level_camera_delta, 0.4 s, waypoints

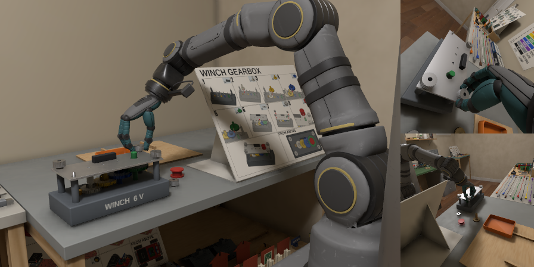R -138 190 779, 0 100 0, -93 0 -36, 17, tips 12 24 105, 20 54 105, 5 53 106. Base. Camera 290, 0 20 98, 100 1 0

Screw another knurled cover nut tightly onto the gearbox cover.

R502500499500608500483t503519493i499492497m500493496
